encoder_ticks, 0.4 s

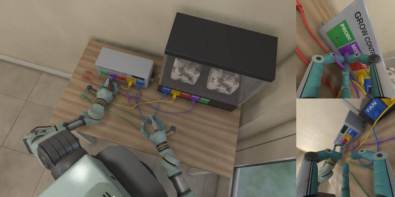R joints 27 18 -74 98 7 -4 -154, 395 179 91, 34 94 -9, -3 -8 -100, 28, tips 0 -22 133, 19 11 132, -19 11 133. L joints -25 34 -3 108 -43 -49 -73, 405 493 41, 84 50 -20, 17 10 98, 6, tips 0 11 133, 9 -8 135, -9 -5 133. Torso joints 434. Base. Camera 161 -9 1101, 28 24 -93, 72 -69 4
2355,2250,1205,3158,2130,2000,294,28,0,-22,133,19,11,132,-19,11,133,1767,2433,2010,3274,1560,1486,1220,6,0,11,133,9,-8,135,-9,-5,133,434,0,0,2048

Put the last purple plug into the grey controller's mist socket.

2354,2251,1205,3160,2129,1999,293,28,0,-22,132,19,11,133,-19,11,133,1762,2432,2011,3275,1557,1486,1222,0,0,8,128,1,0,125,-2,-1,126,434,0,0,2048
